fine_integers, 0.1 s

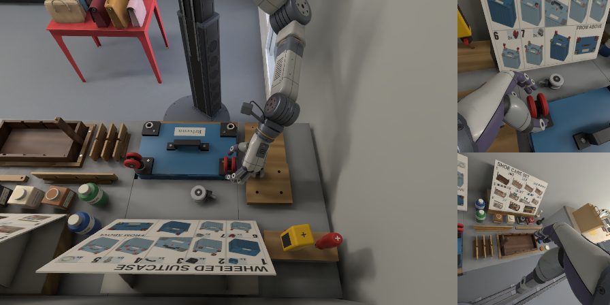R 446 68 465, 0 0 -100, 100 0 0, 96, tips 15 -12 123, 21 106 124, 4 106 125, -13 107 122, -28 104 102. L 367 577 88, 29 -55 -78, -76 -63 16, 61, tips 15 -9 124, 24 -85 125, 6 -85 125, -10 -41 65, -22 -39 59. Base. Camera 618 762 723, -38 -30 -87, -63 78 1
44615,6783,46550,-22213,-22215,2,9600,1493,-1202,12307,2112,10563,12425,394,10632,12533,-1255,10667,12163,-2815,10435,10223,36717,57658,8787,24099,-10514,7153,6123,1473,-865,12415,2373,-8503,12544,642,-8473,12531,-978,-4070,6531,-2158,-3936,5928,0,0,0

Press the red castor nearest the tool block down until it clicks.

44606,6773,46556,-22214,-22215,0,9600,1492,-1200,12307,2112,10562,12425,393,10631,12533,-1256,10666,12164,-2816,10434,10224,36685,57667,11269,24019,-11025,6962,4456,1573,-1665,12415,2373,-8203,12544,642,-8173,12531,-978,-3970,6531,-2058,-3936,5928,7,-17,2
